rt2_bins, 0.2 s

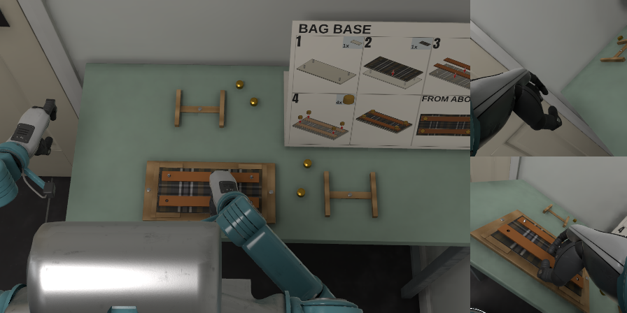R 385 -58 27, -2 21 -98, 100 5 -1, 5, tips 18 30 107, 18 62 108, 5 38 69. L 504 274 119, 41 -7 -91, -89 16 -42, 19, tips 17 -23 106, 17 -70 108, 6 -43 74. Base. Camera -52 -124 1310, 39 2 -92, 3 -100 -1

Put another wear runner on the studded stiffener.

0 128 128 124 128 128 128 255 128 128 128 128 128 128 128 128 128 128 128 128 128 128 128 205 128 128 128 128 128 128 128 128 128 128 128 128
